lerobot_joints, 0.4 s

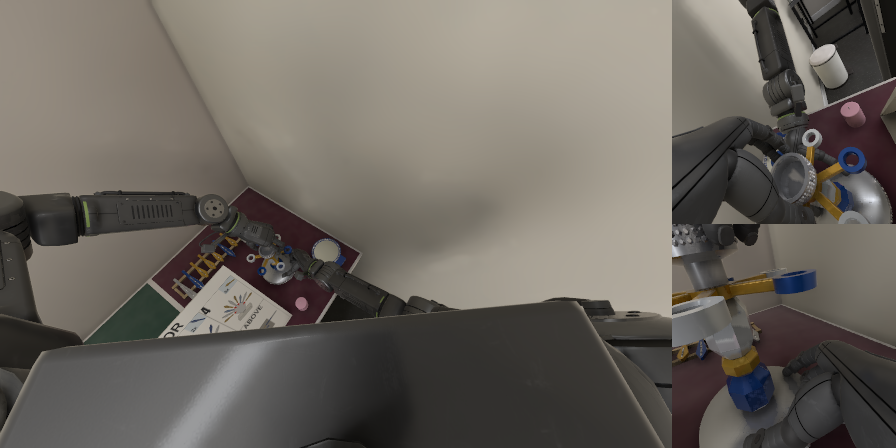R joints 10 0 -54 56 13 -3 59, 389 149 26, -6 77 -64, 100 7 0, 47, tips 19 0 105, 16 81 106, 5 37 61, -8 34 54, -18 33 49. L joints 81 51 -125 101 122 -33 -82, 387 175 168, 0 2 -100, 20 98 2, 55, tips 12 -5 105, 20 -73 106, 5 -73 105, -8 -33 55, -18 -32 50. Torso joints 909. Base. Head -5 61. Camera 117 -5 781, 48 -4 -87, -9 -100 0
{"right_j1.pos": 9.8, "right_j2.pos": -0.3, "right_j3.pos": -53.8, "right_j4.pos": 56.2, "right_j5.pos": 13.2, "right_j6.pos": -3.1, "right_j7.pos": 58.6, "right_grip.pos": 58, "right_thumb_x.pos": 18.6, "right_thumb_y.pos": -0.4, "right_thumb_z.pos": 105.1, "right_index_x.pos": 15.8, "right_index_y.pos": 80.8, "right_index_z.pos": 105.6, "right_middle_x.pos": 5.2, "right_middle_y.pos": 36.8, "right_middle_z.pos": 60.5, "right_ring_x.pos": -8.0, "right_ring_y.pos": 34.4, "right_ring_z.pos": 53.9, "right_little_x.pos": -17.9, "right_little_y.pos": 33.4, "right_little_z.pos": 48.9, "left_j1.pos": 81.0, "left_j2.pos": 50.9, "left_j3.pos": -125.2, "left_j4.pos": 100.7, "left_j5.pos": 122.2, "left_j6.pos": -32.6, "left_j7.pos": -81.7, "left_grip.pos": 69, "left_thumb_x.pos": 12.4, "left_thumb_y.pos": -5.3, "left_thumb_z.pos": 104.6, "left_index_x.pos": 20.2, "left_index_y.pos": -73.3, "left_index_z.pos": 105.6, "left_middle_x.pos": 4.8, "left_middle_y.pos": -73.4, "left_middle_z.pos": 105.0, "left_ring_x.pos": -8.0, "left_ring_y.pos": -33.5, "left_ring_z.pos": 55.2, "left_little_x.pos": -18.0, "left_little_y.pos": -32.4, "left_little_z.pos": 49.7, "t1.pos": 908.6, "forward.pos": 0.0, "left.pos": 0.0, "turn_left.pos": 0.0, "pan.pos": -4.9, "tilt.pos": 60.9}

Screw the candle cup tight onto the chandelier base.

{"right_j1.pos": 10.1, "right_j2.pos": -0.9, "right_j3.pos": -54.1, "right_j4.pos": 54.7, "right_j5.pos": 13.2, "right_j6.pos": -2.9, "right_j7.pos": 58.6, "right_grip.pos": 58, "right_thumb_x.pos": 12.6, "right_thumb_y.pos": -1.4, "right_thumb_z.pos": 104.9, "right_index_x.pos": 12.8, "right_index_y.pos": 78.8, "right_index_z.pos": 105.6, "right_middle_x.pos": 5.2, "right_middle_y.pos": 36.8, "right_middle_z.pos": 60.6, "right_ring_x.pos": -8.0, "right_ring_y.pos": 34.4, "right_ring_z.pos": 53.2, "right_little_x.pos": -17.8, "right_little_y.pos": 33.4, "right_little_z.pos": 49.2, "left_j1.pos": 80.4, "left_j2.pos": 55.0, "left_j3.pos": -126.1, "left_j4.pos": 106.0, "left_j5.pos": 112.7, "left_j6.pos": -21.1, "left_j7.pos": -62.4, "left_grip.pos": 69, "left_thumb_x.pos": 12.3, "left_thumb_y.pos": -4.5, "left_thumb_z.pos": 104.6, "left_index_x.pos": 20.2, "left_index_y.pos": -73.4, "left_index_z.pos": 105.6, "left_middle_x.pos": 4.8, "left_middle_y.pos": -74.0, "left_middle_z.pos": 105.2, "left_ring_x.pos": -8.1, "left_ring_y.pos": -33.1, "left_ring_z.pos": 54.4, "left_little_x.pos": -17.8, "left_little_y.pos": -32.5, "left_little_z.pos": 49.4, "t1.pos": 908.7, "forward.pos": 0.1, "left.pos": 0.0, "turn_left.pos": 0.0, "pan.pos": -4.9, "tilt.pos": 60.9}
